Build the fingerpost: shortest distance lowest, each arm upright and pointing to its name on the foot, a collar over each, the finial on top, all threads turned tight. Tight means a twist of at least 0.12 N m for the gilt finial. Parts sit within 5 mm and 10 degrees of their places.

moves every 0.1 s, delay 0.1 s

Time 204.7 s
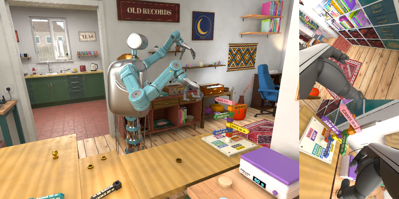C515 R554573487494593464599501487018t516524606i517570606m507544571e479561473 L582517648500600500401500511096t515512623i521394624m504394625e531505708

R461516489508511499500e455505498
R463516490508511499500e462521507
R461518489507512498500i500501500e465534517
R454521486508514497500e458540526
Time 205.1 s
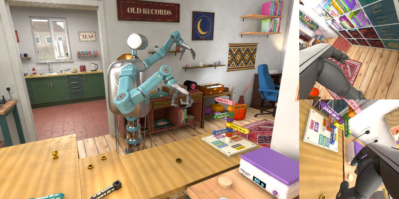C515 R538580482492597476596501471028t516517606i516577608m506544574e461568475 L582517648500600500401500511096t515512623i521394624m504394625e531505708

R446524483509515497500e449539534
R442525481509517496500e448537543
R442524480509517495500
R442524479508517495500
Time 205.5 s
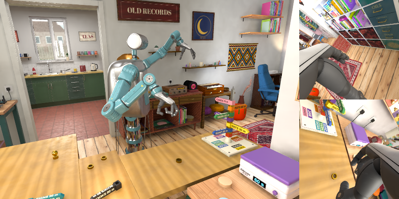C515 R515590474494600492586501450029t516517607i516577608m506544574e439585492 L582517648500600500401500511096t515512623i521394624m504394625e531505708

R442524479508517495500
R442523478508517494500
R442522477507517493500
R442522478506516493500
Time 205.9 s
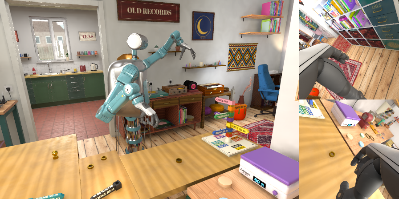C515 R491599464503600505572501430029t516517607i516577608m506544574e425593514 L582517648500600500401500511096t515512623i521394624m504394625e531505708

R442522479506516493500
R441522480506515492500
R441522481505514491500
R441522483504514491500
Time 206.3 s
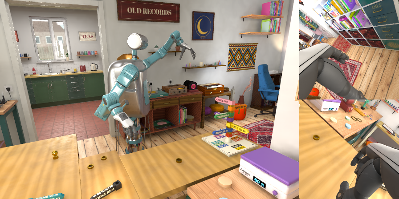C515 R466608455517598512555501416029t516517607i516577608m506544574e420594527 L582517648500600500401500511096t515512623i521394624m504394625e531505708

R441523485504513491500
R440524487504511490500
R440524488504510490500e496497501
R440524490504509490500e496495494
